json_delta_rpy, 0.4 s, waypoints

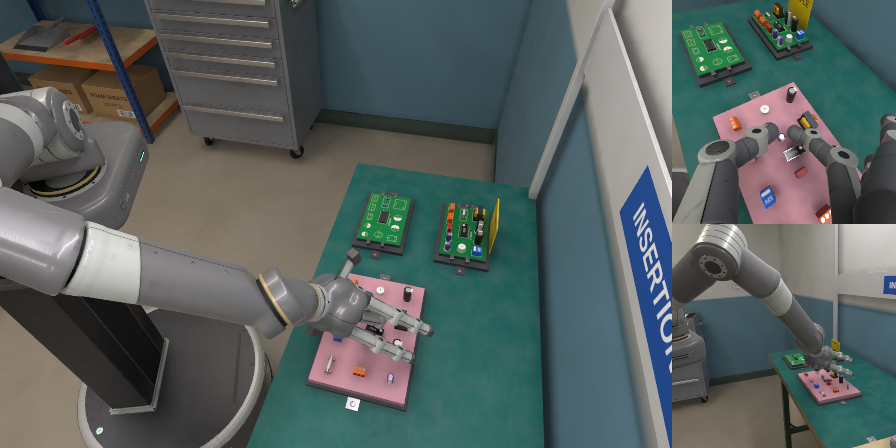R 616 -205 81, 59 39 -70, 60 -80 6, 11, tips 0 -19 174, 30 122 159, 0 15 176, -30 122 159. Camera 539 -675 811, 2 69 -73, 100 -8 -4

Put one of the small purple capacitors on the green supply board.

{"arm": {"position": {"x": -0.4, "y": 0.3, "z": -13.6}, "rotation": {"roll": -0.1, "pitch": 0.0, "yaw": -0.1}, "grip": 0.13, "thumb": {"thumb_x": 0.0, "thumb_y": -3.4, "thumb_z": 1.4}, "index": {"index_x": 0.0, "index_y": 2.2, "index_z": -1.7}, "middle": {"middle_x": 0.0, "middle_y": 6.1, "middle_z": 2.5}, "ring": {"ring_x": 0.0, "ring_y": 2.2, "ring_z": -1.7}}}
